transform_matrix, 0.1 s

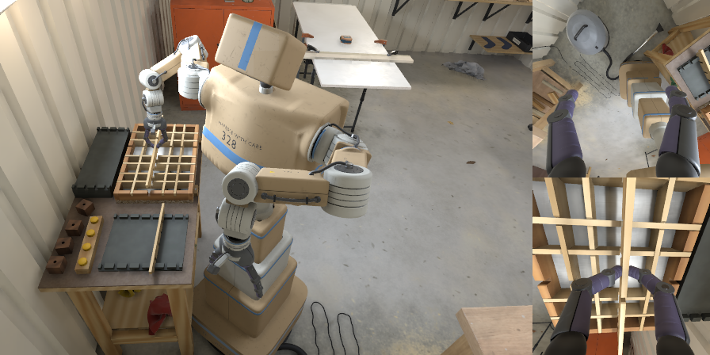R 14 -540 105, 8 -2 -100, 64 -77 6, 2, tips 0 -4 144, 0 14 145. L 403 211 336, 0 0 -100, 0 -100 0, 126, tips 0 75 146, 0 -74 147. Base. Camera 779 495 1137, -62 -37 -69, -58 81 8
right matrix: 0.766 0.639 0.076 0.014 0.642 -0.767 -0.019 -0.540 0.046 0.063 -0.997 0.105; gripper: 0.002; thumb: 0.000 -0.004 0.144; index: 0.000 0.014 0.145
left matrix: 1.000 0.000 -0.002 0.403 0.000 -1.000 0.000 0.211 -0.002 0.000 -1.000 0.336; gripper: 0.126; thumb: 0.000 0.075 0.146; index: 0.000 -0.074 0.147
base: 0.000 0.000 0.000

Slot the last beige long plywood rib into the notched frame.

right matrix: 0.765 0.639 0.078 0.013 0.642 -0.766 -0.016 -0.540 0.050 0.062 -0.997 0.103; gripper: 0.000; thumb: 0.000 0.023 0.125; index: 0.000 -0.027 0.117
left matrix: 1.000 0.000 -0.002 0.403 0.000 -1.000 -0.001 0.211 -0.002 0.001 -1.000 0.336
